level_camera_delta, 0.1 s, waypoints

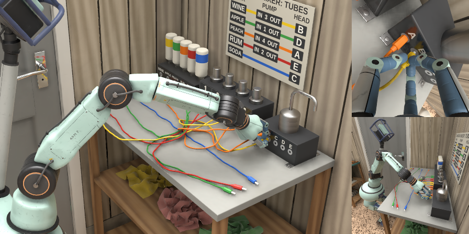R 314 916 1539, 58 67 45, 79 -33 -52, 7, tips 0 -14 146, 5 2 142, -12 8 147. Base. Camera 975, 1 48 88, 100 -1 0

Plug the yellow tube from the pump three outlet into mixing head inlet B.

R500500500500500500493t500502499i499500500m503498499 B500500500
